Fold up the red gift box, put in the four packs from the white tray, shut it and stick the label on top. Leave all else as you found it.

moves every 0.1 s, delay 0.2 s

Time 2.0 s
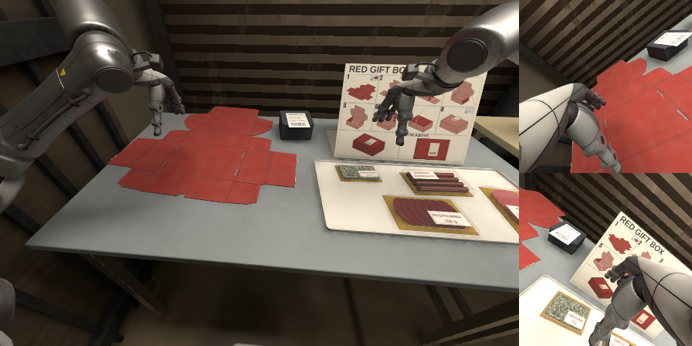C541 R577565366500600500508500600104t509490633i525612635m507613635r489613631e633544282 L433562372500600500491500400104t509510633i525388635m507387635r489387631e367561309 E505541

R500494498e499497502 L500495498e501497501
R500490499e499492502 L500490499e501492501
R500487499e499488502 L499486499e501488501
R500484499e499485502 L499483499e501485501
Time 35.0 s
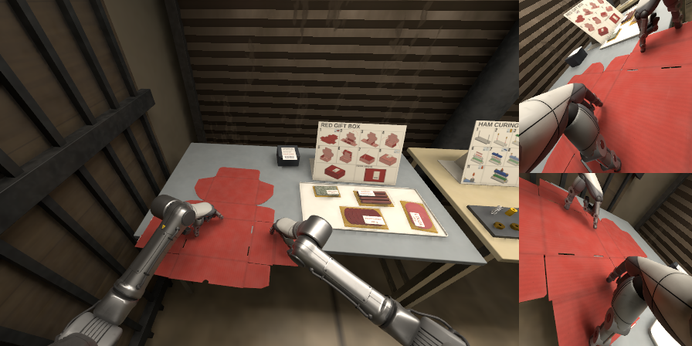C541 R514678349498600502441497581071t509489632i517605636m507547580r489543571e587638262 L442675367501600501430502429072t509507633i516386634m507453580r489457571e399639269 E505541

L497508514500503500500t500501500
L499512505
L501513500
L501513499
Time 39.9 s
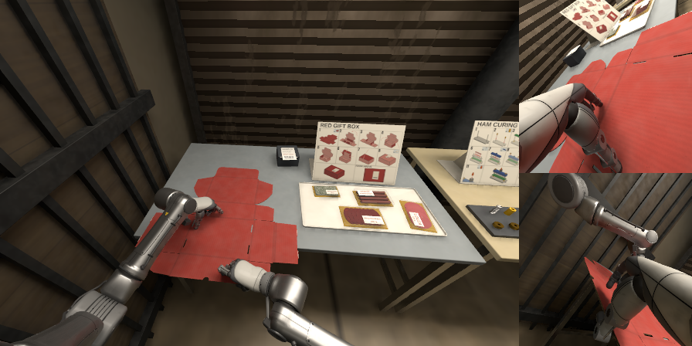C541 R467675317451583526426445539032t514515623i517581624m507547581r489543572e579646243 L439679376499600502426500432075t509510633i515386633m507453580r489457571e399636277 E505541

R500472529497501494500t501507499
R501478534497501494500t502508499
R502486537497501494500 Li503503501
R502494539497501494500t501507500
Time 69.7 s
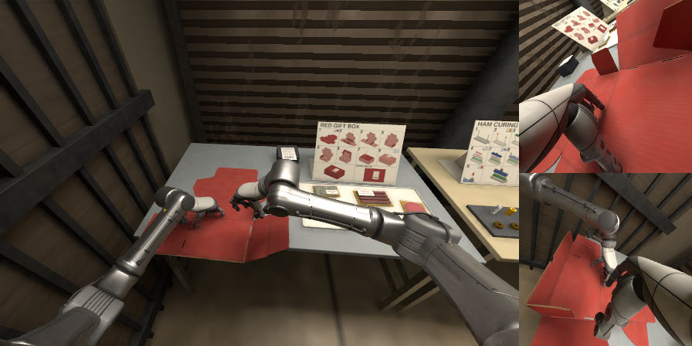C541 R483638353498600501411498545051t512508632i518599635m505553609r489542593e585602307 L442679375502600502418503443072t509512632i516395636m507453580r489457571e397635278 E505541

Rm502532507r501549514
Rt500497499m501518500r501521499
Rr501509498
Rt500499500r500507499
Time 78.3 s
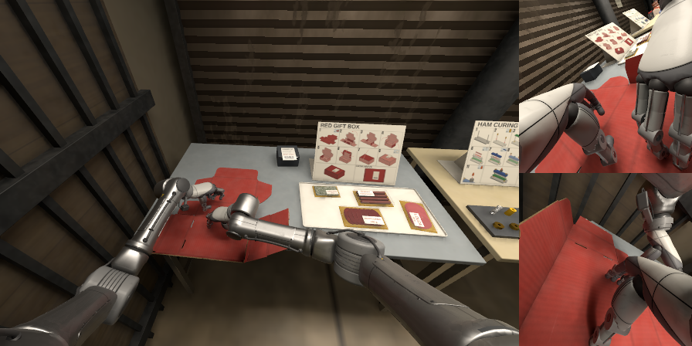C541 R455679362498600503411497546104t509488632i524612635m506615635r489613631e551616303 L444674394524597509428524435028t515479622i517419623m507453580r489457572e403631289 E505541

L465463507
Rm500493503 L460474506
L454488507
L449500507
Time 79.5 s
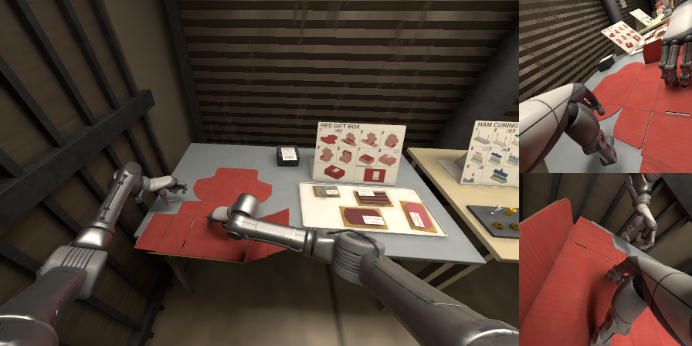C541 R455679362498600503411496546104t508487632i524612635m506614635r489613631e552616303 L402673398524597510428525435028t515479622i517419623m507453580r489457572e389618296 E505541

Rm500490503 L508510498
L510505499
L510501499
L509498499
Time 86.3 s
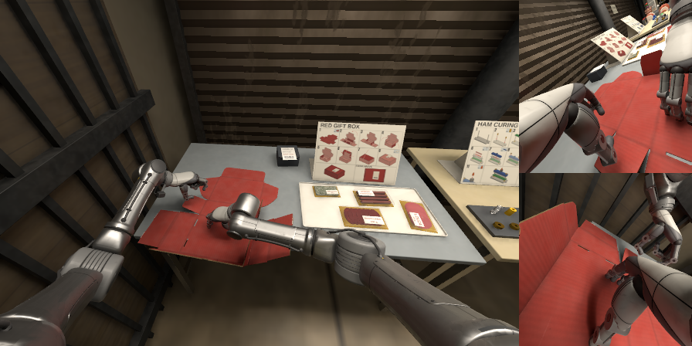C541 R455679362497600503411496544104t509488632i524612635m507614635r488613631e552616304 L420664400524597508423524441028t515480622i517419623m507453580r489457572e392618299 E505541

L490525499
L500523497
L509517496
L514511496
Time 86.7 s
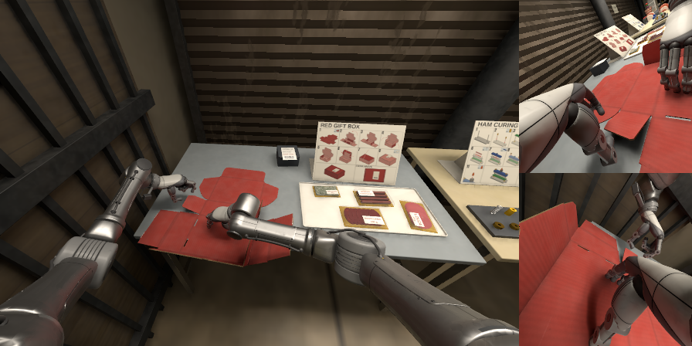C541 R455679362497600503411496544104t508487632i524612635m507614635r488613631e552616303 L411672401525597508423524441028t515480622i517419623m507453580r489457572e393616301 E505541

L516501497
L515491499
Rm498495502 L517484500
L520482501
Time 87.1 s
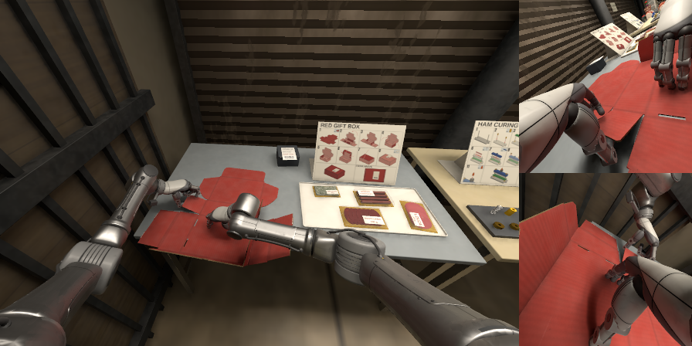C541 R455679362497600503410496544104t508488632i524612635m506614635r488613631e552616304 L416674399524597508423524441028t515480622i517419623m507453580r489457572e394620298 E505541

Rm498494502 L526482500
Rm498494503 L531483498
L537489495
L539496494
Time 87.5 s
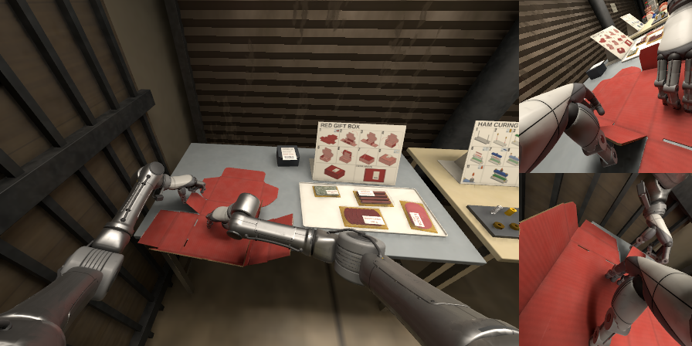C541 R455679362498600503410496544104t508487632i524612635m506613635r488613631e552616304 L426667399524597508423524440029t515481622i517419623m507453580r489457572e396622296 E505541

L537507493t500498500
L534515493
L528521492
L520524492
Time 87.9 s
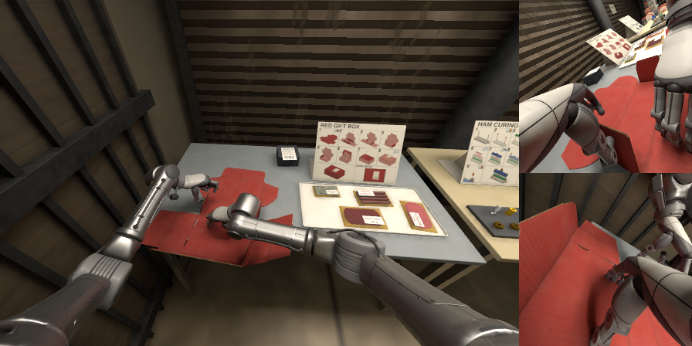C541 R455679362497600503410496544104t508487632i524612635m506613635r488613631e552616304 L441667396524597508423524441029t515480622i517419623m507453580r489457572e402627293 E505541

Rm498493502 L511518494
hold
hold
hold
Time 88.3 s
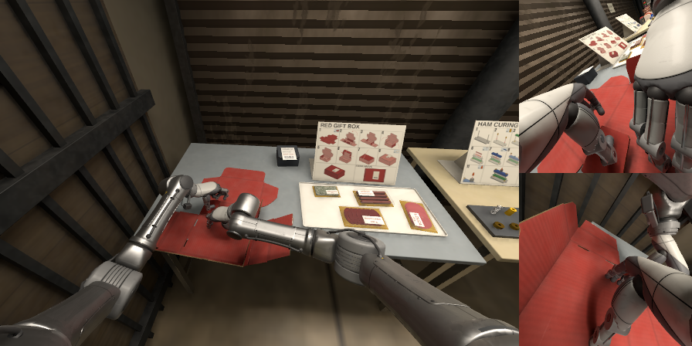C541 R455679362497600503410496544104t508487632i524612635m506613635r488613631e552616304 L448674393524597508423524441027t515479622i517419623m507453580r489457572e405630291 E505541

L492483503
L484466506e490492506
L479459507t500500501
Rm499493503 L479462503t500501500
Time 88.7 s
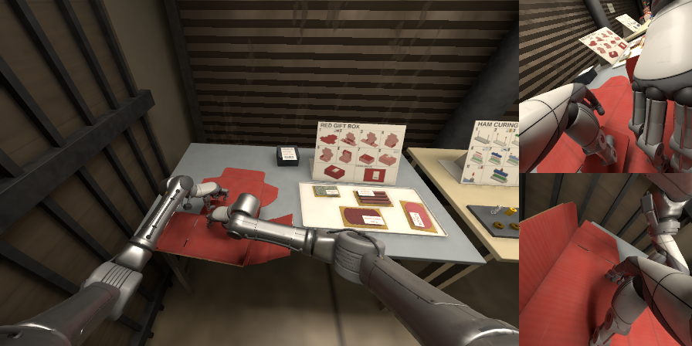C541 R455679362497600503410496544104t508487632i524612635m506613635r488613631e552616304 L446669394524597508423524440027t515479622i517419623m507453580r489457572e403629292 E505541

Rm499492503 L479470492500499500500
L477480480501499500500
L476492465501499500500
L475500455501499500500
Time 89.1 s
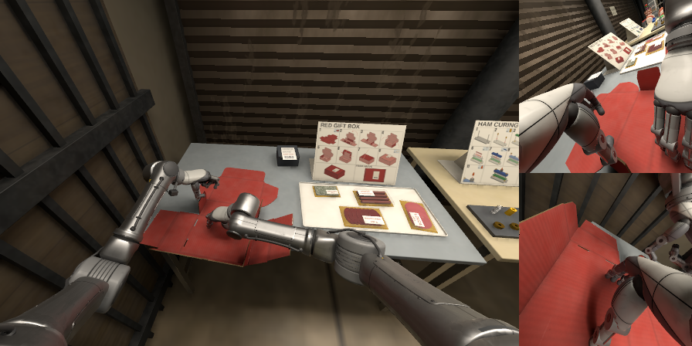C541 R455678362497600503411496544104t508487632i524612635m507613635r488613631e552616303 L437655392524597509424524440028t515480622i517419623m507453580r489457572e395627289 E505541

L475505449501498501500
L475505448501498501500e482512447
L475505448501498500500e484509446
L475506449e485506446
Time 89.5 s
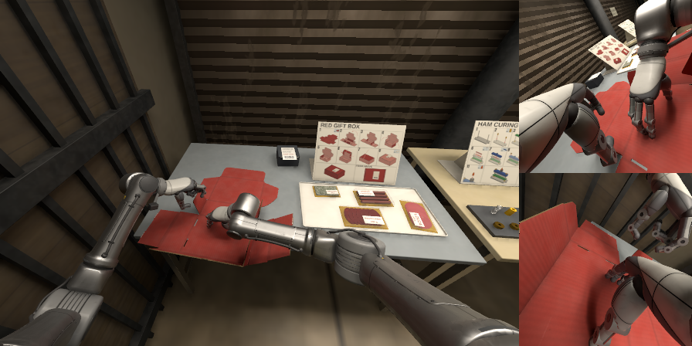C541 R455678362497600503411496544104t508487632i524612635m507613635r488613631e552616304 L427654374522597512425525439028t515480622i517419623m507453580r489457572e386632268 E505541

L475506448500499500500
Rm498491503 L475506448501498501500
L475505448501498501500
L476506450501499501500e493495445
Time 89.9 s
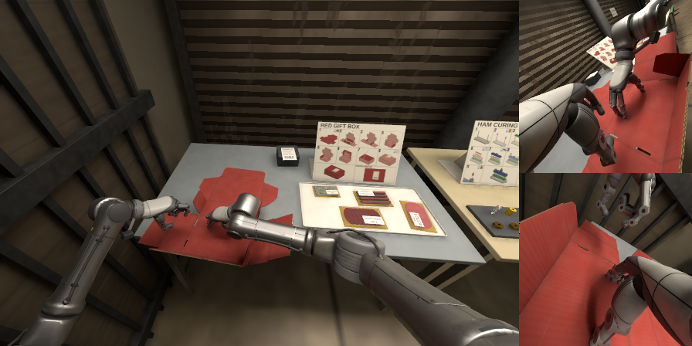C541 R455679362497600503411496544104t508487632i524612635m506613635r488613631e552616304 L416656352521597515427526437028t515480622i517419623m507453580r489457572e379634244 E505541

L478511459500499501500e498496454
Rm499491503 L484517471500499500500
L492527493
L500533513
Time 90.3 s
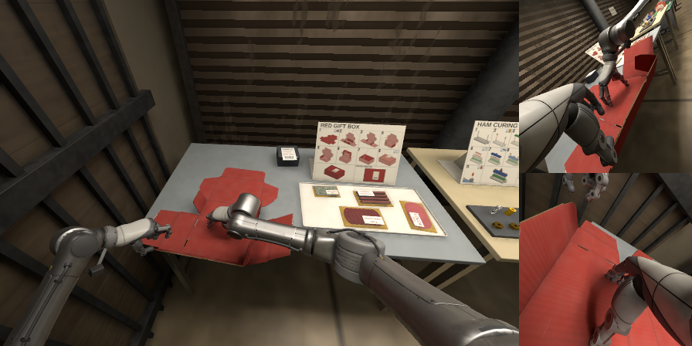C541 R455679362497600503410496544104t508487632i524612635m506613635r488613631e552616304 L406659333519597517428526436028t515480622i517419623m507453580r489457572e378632225 E505541

L505521526499503500500
L507503530500507501500
Rm499491502 L510491528500513501500
L514487524500518500500e490492544
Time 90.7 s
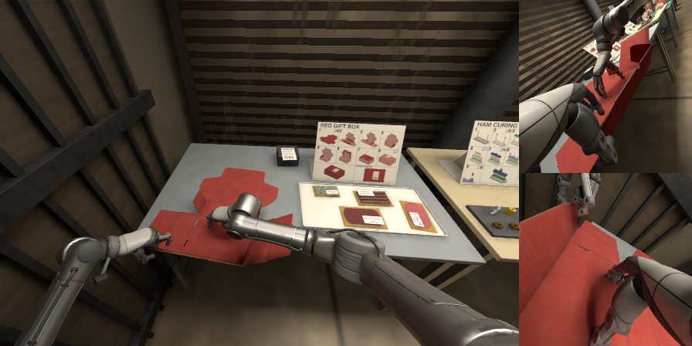C541 R455679362497600503410496544104t508487632i524612635m506613636r488613631e552616304 L406668339521596516426526438028t515480622i517419623m507453580r489457572e379634233 E505541

L521487519500520500500
L527487515500520500500
L530489508500519500500t501498500
L533492502500519500500
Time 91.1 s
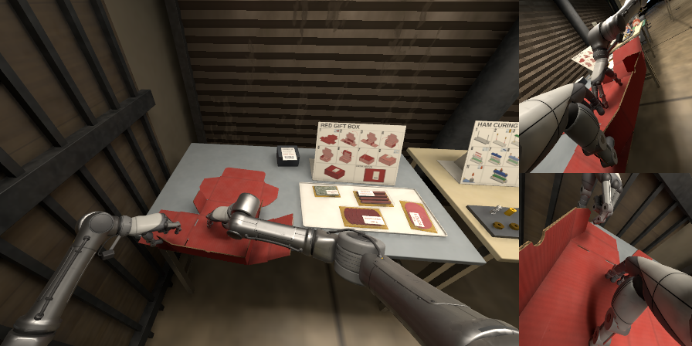C541 R455679362497600503411496545104t508487632i524612635m506613635r488613631e552616304 L414664347523597511412526459030t514482622i517419623m507453580r489457572e376630251 E505541

L534496495500520500500t501496500
L533499489500520500500
L529502484499518499500t501495499
L524505481499517499500t501495499
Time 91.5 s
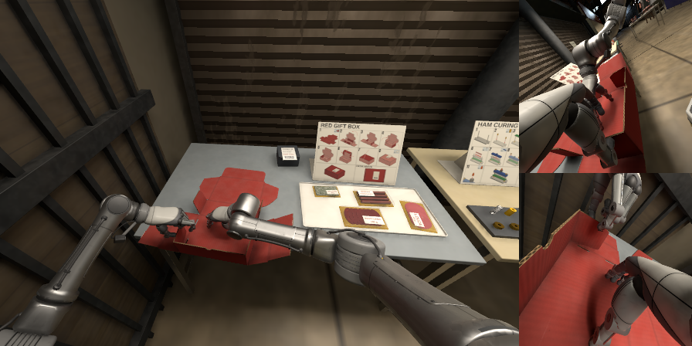C541 R455679362497600503411496545104t508487632i524612635m506613635r488613631e552616304 L427661347525597504404526486031t514482623i517419623m507453580r489457572e377629261 E505541

L518507480500515500500
L514508481500512500500
L511509481499509500500
L508509482499507500500
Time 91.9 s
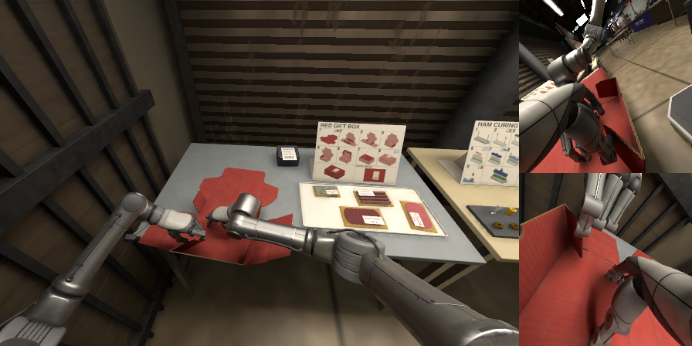C541 R455679362497600503411496545104t508487632i524612635m506613635r488613631e552616304 L437663338525597498404526509026t515478622i517419623m507453580r489457572e377629262 E505541

L504506488
Lt500500501
Lt500501501
Rm499491503
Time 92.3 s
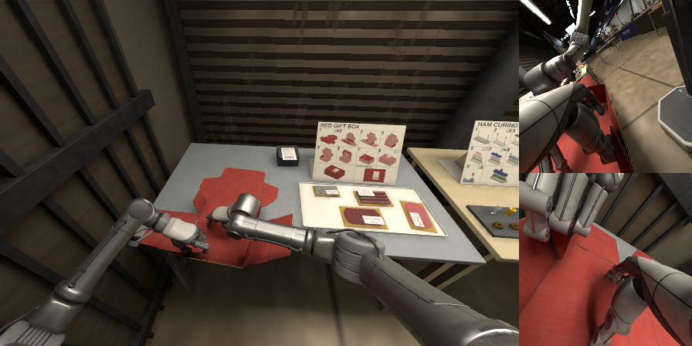C541 R455679362497600503411496544104t508487632i524612635m506613635r488613631e552616304 L439666332525597496405526517026t515478622i517419623m507453580r489457572e378630261 E505541

L499498503500500499500t500501500
L494486511500497497500t500501500
L488473520499494495500t500502500e497495510
L485467524499492494500e496493512
L485468523499491494500e495493509
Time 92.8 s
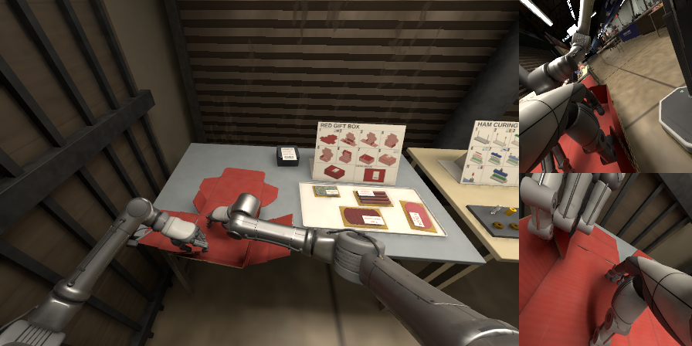C541 R455679362497600503411496545104t508487632i524612635m506613635r488613631e552616304 L438662335528596496405528514027t515479622i517419623m507453580r489457572e377628263 E505541

L486476514500489495500
L489485503501486495500
L491494492501484496500
L492501485501482496500
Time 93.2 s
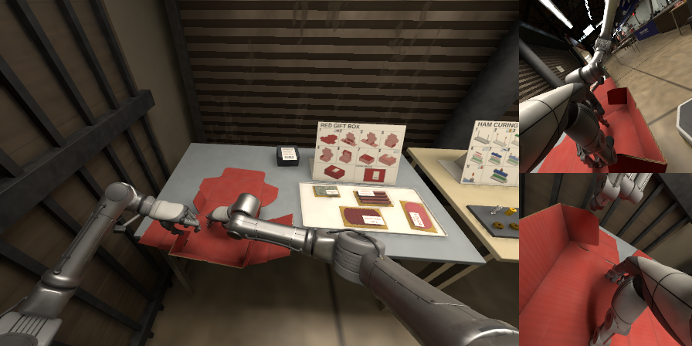C541 R455679362497600503411496545104t508487632i524612635m506613635r488613631e552616303 L432650343536593500407536500028t515480622i517419623m507453580r489457572e374627261 E505541

L493504482501481496500
L494504481501481496500
L494504481501481496500
L493503482501481496500e518512451
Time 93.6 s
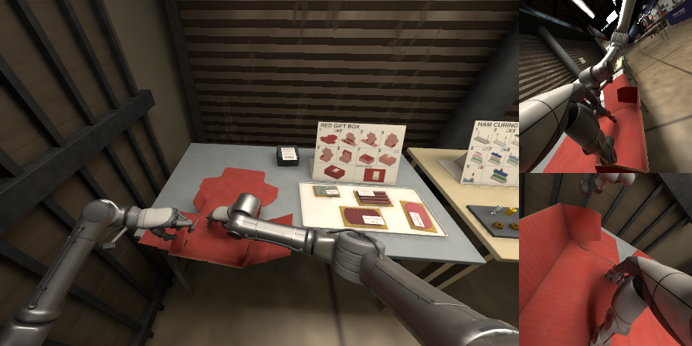C541 R455679362497600503411496545104t508487632i524612635m506613635r488613631e552616304 L428649337540591512412542476028t515480622i517419623m507453580r489457572e376632242 E505541

L494504482501481497500
L495507483502481497500
L495517488503482496500
L496527495503484495500
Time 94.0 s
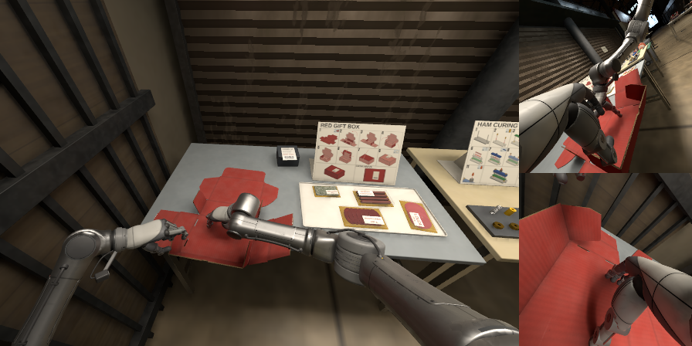C541 R455679362497600503411496545104t508487632i524612635m506613635r488613631e552616304 L426651330539589525425546453028t515480622i517419623m507453580r489457572e384636221 E505541

L498530504503488496500
Rm500491503 L501525511503491497500
L503514519e516510511
L505503524
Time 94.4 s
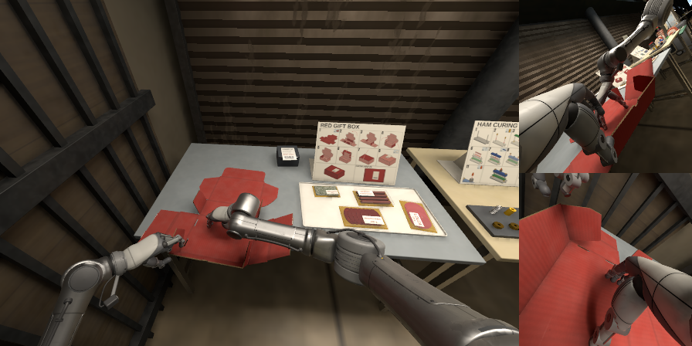C541 R455679362497600503411496544104t508487632i524612635m506613635r488613631e552616304 L424661329538585537439553441028t515480622i517419623m507453580r489457572e396640213 E505541

L504497526
L504495523
Rm499491502 L503495518500499500500t500499500
L500497512
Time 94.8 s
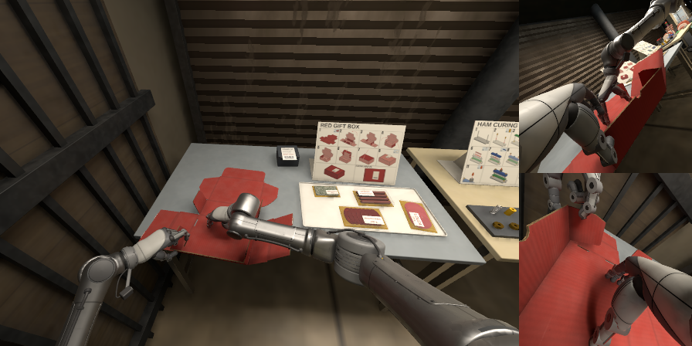C541 R455679362497600503411496545104t508487632i524612635m507613636r488613631e552616304 L426662339538584539441554440029t515481622i517419623m507453580r489457572e397643222 E505541

L491498504
L480499498
L468501493e484492494
L459502492500499500500t500499499e483491492
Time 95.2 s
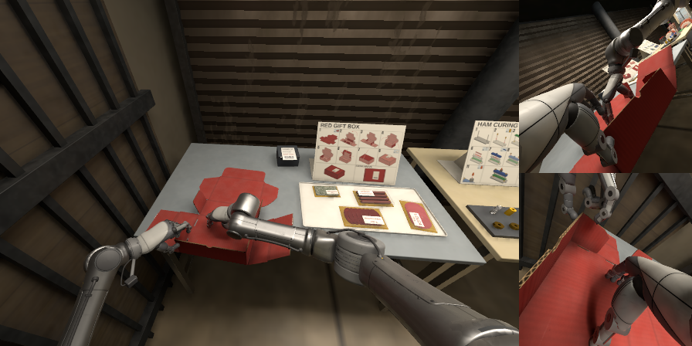C541 R455679362497600503411496545104t508487632i524612635m507613635r488613631e551616304 L424661342538584539442554440028t515480622i517419623m507453580r489457572e395642224 E505541

L452504497500493500500
L449506504500487500500t500501500
Rm499490502 L448508509500483500500t500501500
L448510511500482500500
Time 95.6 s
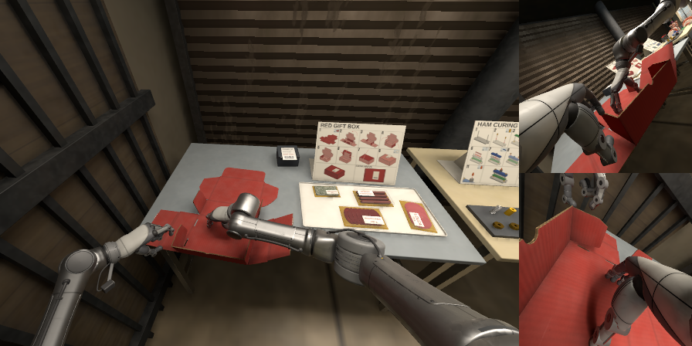C541 R455679362497600503411496545104t508487632i524612635m507613635r488613631e552616304 L406662341535584542446555436027t515479622i517419623m507453580r489457572e390639221 E505541

Rm499490503 L451512512500482501500e506504505
L456515512500483501500e508505507
L469523510500488501500e509505509
L483532509500492501500e509506511
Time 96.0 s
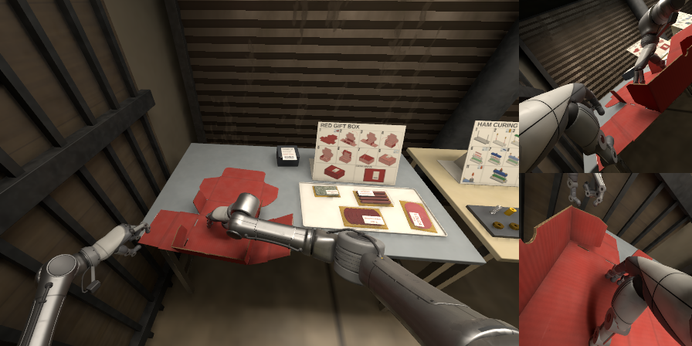C541 R455679362497600503411496545104t508487632i524612635m506613635r488613631e552616304 L384666346524584549463555425028t515480622i517419623m507453580r489457572e391640223 E505541

L495535511e509506513
L502532513e508506516
L507520518
L510506523
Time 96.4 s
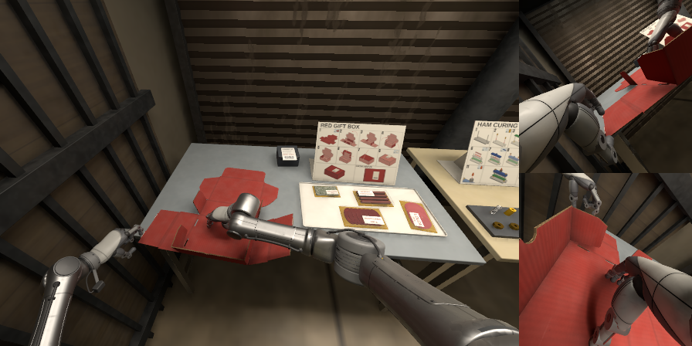C541 R455679362497600503411496545104t508487632i524612635m506613635r488613631e552616304 L377679350519584551471555422028t515480622i517419623m507453580r489457572e394642229 E505541

L509491521
L508478516499500500500
L509466510498504500500
L511459505498509501500
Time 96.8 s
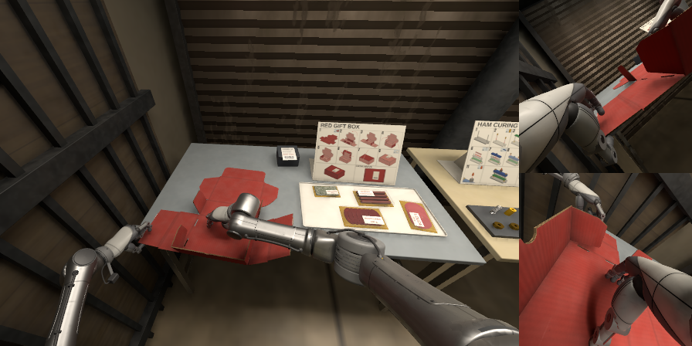C541 R455679362497600503411496545104t508487632i524612635m506613635r488613631e552616304 L380680358519584551471555422028t515480622i517419623m507453580r489457572e395643235 E505541

L515457502497513502500
L520459501496515502500t500499501
L525462501496515502500e479488513
L528464500497515502500e483489515
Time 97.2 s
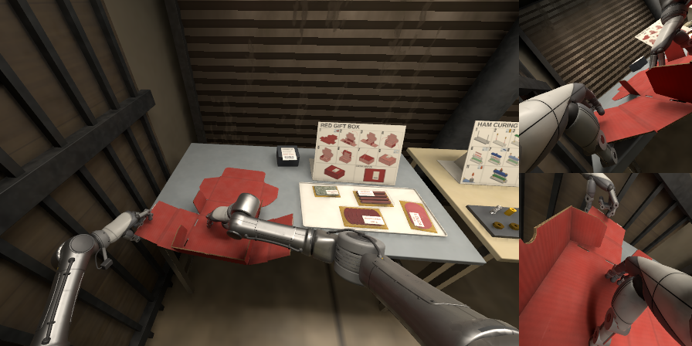C541 R455679362497600503411496545104t508487632i524612635m506613635r488613631e552616304 L386663360524586545459551424029t515481622i517419623m507453580r489457572e386638238 E505541

L533467498497516502500t501496500e484489515
L537471496496516502500e485489515
Rm500490503 L539477493496516502500t501496499e489491515
L542481492497516502500
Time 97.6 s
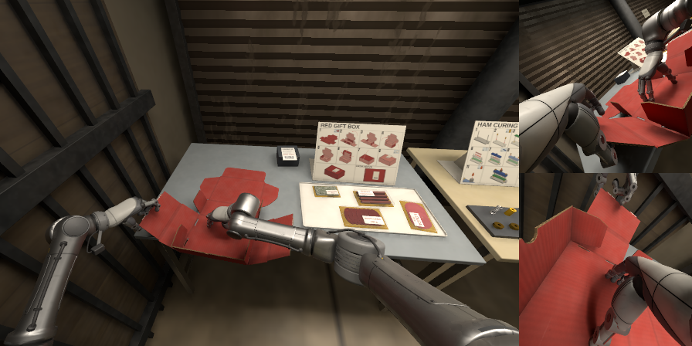C541 R455679362497600503411496545104t508487632i524612635m506613635r488613631e552616304 L399648358529589535441545433029t514481623i517419623m507453580r489457572e379634243 E505541

L543486491497515502500
L541490492497514502500
L526494494498509501500
L510498498
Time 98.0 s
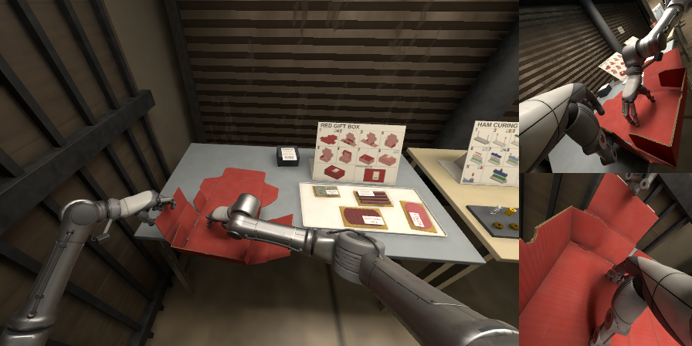C541 R455679362497600503411496545104t508487632i524612635m506613635r488613631e552616304 L416641354532592524426540446027t515479622i517419623m507453580r489457572e377632249 E505541

Lt500499500
hold
L499498501500501501500t500501500
Rm500490502 L496484505499503503500
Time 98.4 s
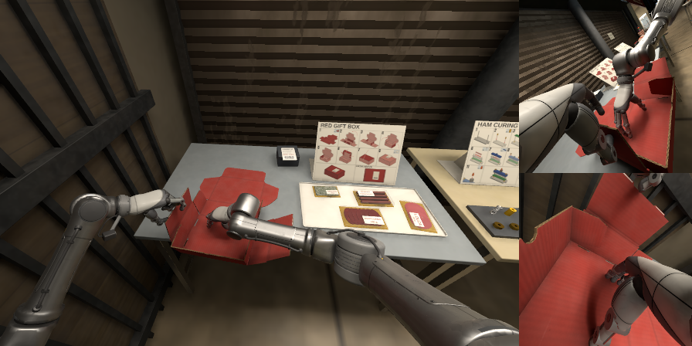C541 R455679362497600503411496545104t508487632i524612635m506613635r488613631e552616304 L421640353533592521423539449026t515478622i517419623m507453580r489457572e377631250 E505541

L493471510498506505500i500502500
L496476519499510506500i500505500e487479539
L501491528501513508500e495482545
Rm501490503 L505503535502515509500t500496500m500500499r500500499e502483548
